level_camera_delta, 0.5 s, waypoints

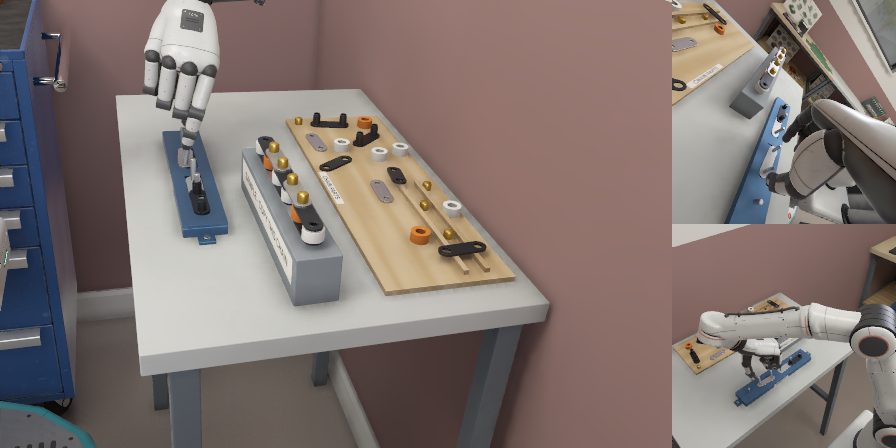R -202 466 1064, -16 99 -5, 17 -2 -98, 43, tips 22 22 176, 21 111 178, 9 62 105, -14 57 94, -31 55 84. Base. Camera 1392, 4 51 86, 100 -8 0

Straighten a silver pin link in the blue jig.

R499524500500500500501t500500500i500500499m500500500r500500500l500500500 B500500500
